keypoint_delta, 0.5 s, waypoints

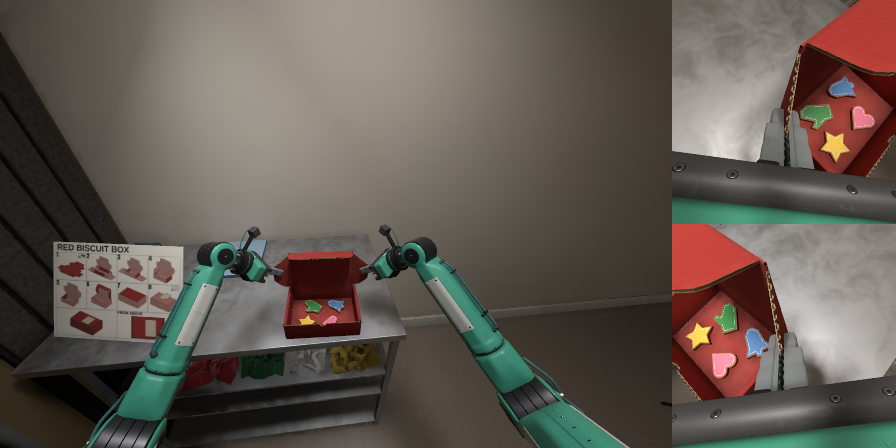R 95 513 550, -58 69 43, 61 2 80, 2. L -188 512 537, 54 70 47, 66 -2 -75, 2. Base. Camera 1539, 0 52 85, 100 0 0

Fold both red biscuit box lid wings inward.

R464505460546496557549495541 L539505463451494555449493538
